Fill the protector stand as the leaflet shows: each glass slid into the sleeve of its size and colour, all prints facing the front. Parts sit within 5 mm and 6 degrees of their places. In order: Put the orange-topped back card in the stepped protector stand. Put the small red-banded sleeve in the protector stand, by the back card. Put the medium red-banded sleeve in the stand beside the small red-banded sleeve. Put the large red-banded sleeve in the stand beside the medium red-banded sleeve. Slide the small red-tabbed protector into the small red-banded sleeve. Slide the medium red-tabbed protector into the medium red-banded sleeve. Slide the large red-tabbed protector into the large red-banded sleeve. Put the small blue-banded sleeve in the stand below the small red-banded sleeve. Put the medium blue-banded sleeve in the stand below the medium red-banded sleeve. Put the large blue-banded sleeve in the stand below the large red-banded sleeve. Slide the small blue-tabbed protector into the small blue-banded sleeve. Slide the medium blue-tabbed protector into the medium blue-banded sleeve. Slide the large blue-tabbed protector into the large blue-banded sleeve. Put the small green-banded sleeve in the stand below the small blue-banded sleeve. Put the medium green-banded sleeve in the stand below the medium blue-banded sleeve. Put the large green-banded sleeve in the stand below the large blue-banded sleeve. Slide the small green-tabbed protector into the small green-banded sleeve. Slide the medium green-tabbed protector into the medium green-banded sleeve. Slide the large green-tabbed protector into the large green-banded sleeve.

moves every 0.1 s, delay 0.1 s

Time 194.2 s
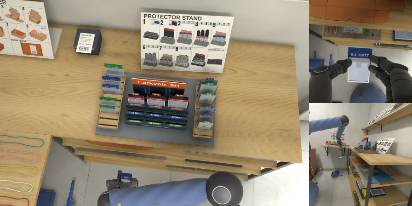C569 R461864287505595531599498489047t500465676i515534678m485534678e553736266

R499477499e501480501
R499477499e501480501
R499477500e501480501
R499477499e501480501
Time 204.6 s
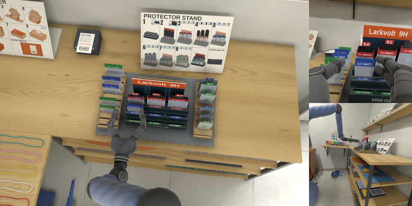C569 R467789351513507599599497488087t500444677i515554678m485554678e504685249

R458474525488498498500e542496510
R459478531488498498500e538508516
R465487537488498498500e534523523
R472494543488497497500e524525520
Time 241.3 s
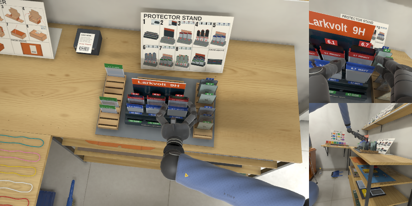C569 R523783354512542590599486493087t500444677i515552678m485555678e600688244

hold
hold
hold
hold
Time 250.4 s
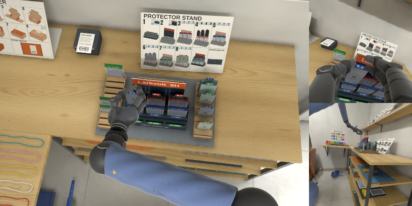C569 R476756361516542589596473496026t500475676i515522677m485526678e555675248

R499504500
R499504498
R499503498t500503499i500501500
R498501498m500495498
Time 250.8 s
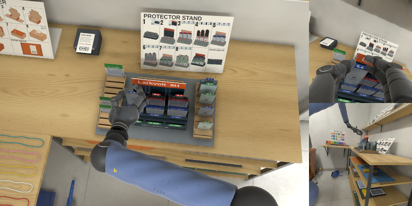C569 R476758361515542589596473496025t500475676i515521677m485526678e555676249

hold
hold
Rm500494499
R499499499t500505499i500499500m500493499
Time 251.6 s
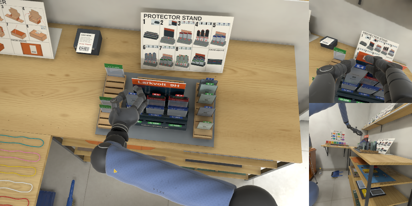C569 R476761361515542589596473496025t500476676i515521677m485526678e554677250

R499531496e494514511
R499533497t500502500i500502501m500496499
R499533498t500503499i500501500m500495499
R499529498t500504499i500499500
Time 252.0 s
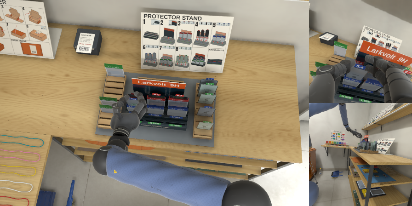C569 R476775360515542589596472496027t500474677i515522677m485525678e551683255

R500520498i500499500
R499512498t500503499m500496499
R499504498t500501500i500501500m500499500
Rt500499500m500501500
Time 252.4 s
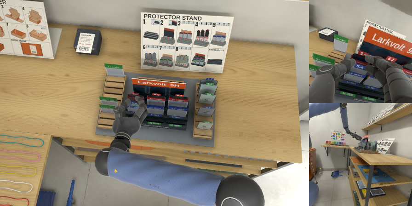C569 R476783359515542589596472496026t500475677i515522677m485526678e550687257

Rt500497500i500503500m500502500
Rt500496500i500504500m500503500
Rt500496500i500505500m500503500
Rt500497500i500504500m500502500
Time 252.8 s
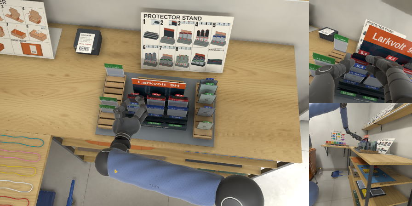C569 R476783359515542589596472496032t500472677i515525677m485528678e551687257

hold
Ri500502501
hold
hold
R498492497
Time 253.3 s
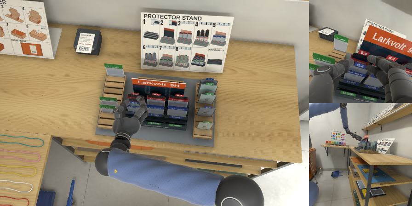C569 R476783359515542589596472496037t500469677i515529678m485530679e551687257

R500484494t500497500i500504500m500503500
R510478491
R523478490i500503500
R537481490e539488487
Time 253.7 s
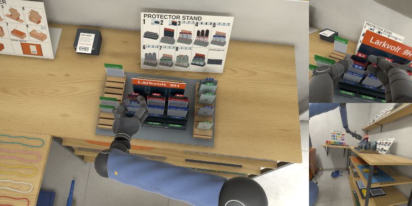C569 R479776357515542589596472496043t500467677i515532678m485532679e557682253

R546485491e547490485
R551489491e553494485
R551492491e555499485
R552496492500500500500e556503485
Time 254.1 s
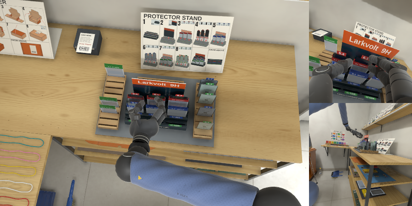C569 R499771353515542590596473497043t500466677i515532678m485533679e578678246

R552499494e556506484
R552501496e556509483
R552503497e556512481
R553505499500500500500e557516480
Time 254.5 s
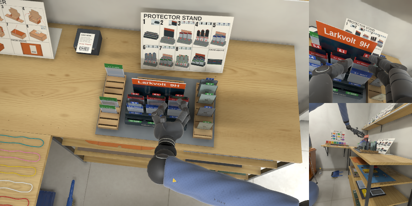C569 R522771351515542589596473497043t500466677i515532678m485533679e601681238

R552506501e556519479
R551508505e553521479
R547510508500499501500e550527481
R539512510e548539488
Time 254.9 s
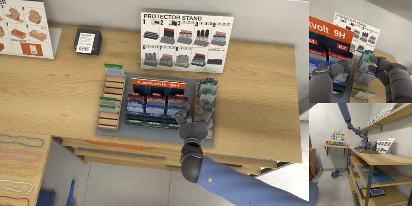C569 R545775353514542589596473497043t500466677i515532678m485533679e622689230

R531514510e545549494
R517514506e530542500
R505511501e515529503
R498505498e506516503
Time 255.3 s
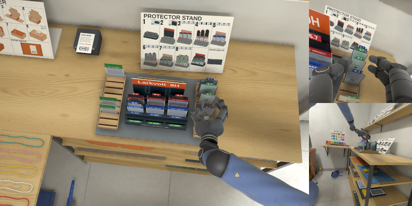C569 R556781356513543589597474498044t500466677i515532678m485533679e634702228

R498501498
R499498499
hold
R499500499
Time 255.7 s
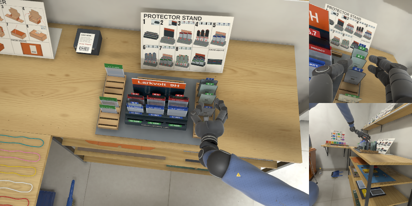C569 R556783356513543590597474498044t500466677i515532678m485533679e636705229

R498505500501501499500
R498509500502501499500t500501500i500499500m500499500
R498512500t500504499i500497499m500496499
R499510499t500503500i500497500m500497500
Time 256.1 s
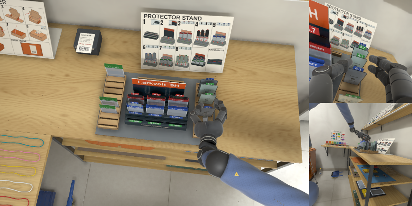C569 R556786357514541590596473497043t500467677i515532678m485532679e635707231

R499505499t500503499i500497499m500497499
Rt500499500i500501500m500499500
Rt500499500i500499500
Rt500503500i500497500m500496500
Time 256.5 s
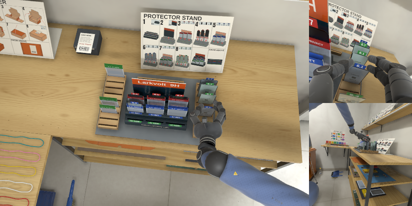C569 R556789357514541590596473497038t500469676i515530678m485529678e635708231

Ri500496500m500495500
Rt500504500i500496500m500495500
Rt500499500i500501500m500499500
Rt500502500i500499500m500498500
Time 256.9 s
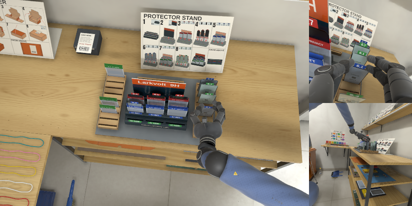C569 R556788357514541590596473497032t500472676i515527678m485525678e635708231

Rm500499499
hold
Rt500502500i500498500m500497500
Rm500497500
hold
Rt500503499i500499500m500496499
R499497498i500499500
R499491499
R499482499i500499500
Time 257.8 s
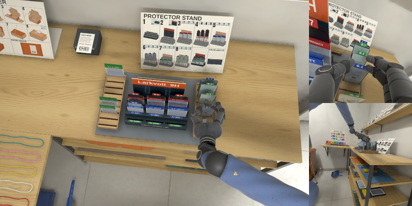C569 R556788357514541590596473497028t500474676i515524678m485525678e635708231

R498473499
R498466498e500487492
R496460495e499483490
R493456491e498481490
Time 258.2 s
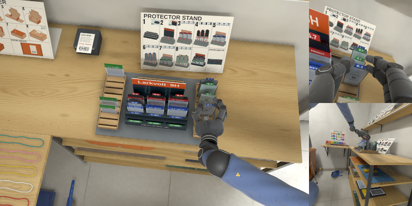C569 R556777356514541590596473497028t500474676i515523678m485525678e635701227

R489454486e495478490
R485454482i500499500m500495499e492476491
R478454480t500503500e487474493
R472458480t500504499e481473497
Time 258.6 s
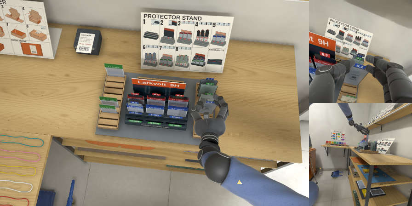C569 R551757350514541590596474497027t500474676i515523678m485525678e631690223

R464464484499500500500t500505499i500499500e473472503
R459470490i500499499m500494498e467474508
R453476498i500498499e459477515
R448481505t500503499i500499500m500495499e454482520
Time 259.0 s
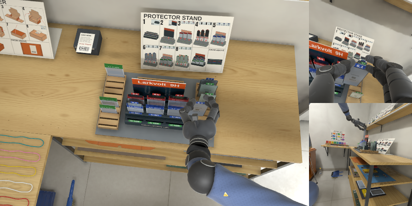C569 R536743345513541590596474498026t500475676i515521677m485525678e617678226

R447486511i500501501m500496499e452486522
R448492513e452491523
R450496514500500500500t500502499e454495522
R453500512
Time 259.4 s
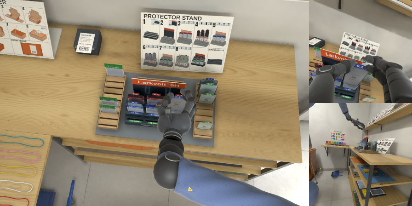C569 R514739350514542590596474497026t500475676i515522678m485525679e595673235

R460504509500500500500
R469507505
R483510502
R493511499
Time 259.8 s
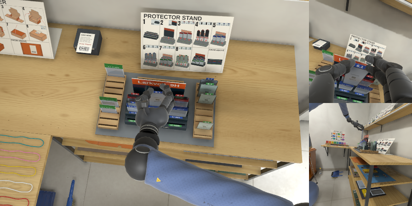C569 R499742354514542589596474497027t500474676i515522678m485525679e583673241

R499506499
hold
hold
hold
